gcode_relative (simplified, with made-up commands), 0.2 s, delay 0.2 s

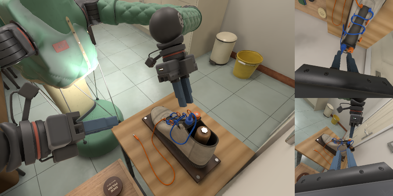R 716 -280 290, 32 84 -43, 63 15 76, 18. L 814 -85 237, 53 -32 -79, 28 94 -19, 18. Camera 905 -391 582, -40 55 -73, 83 56 -4

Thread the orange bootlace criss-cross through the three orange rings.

T1 G91 G1 X-4.2 Y13.9 Z-18.9 A-7.4 B0.2 C4.1 S18.4
T2 G91 G1 X-7.2 Y14.2 Z-5.6 A-4.4 B7.0 C1.0 S18.4
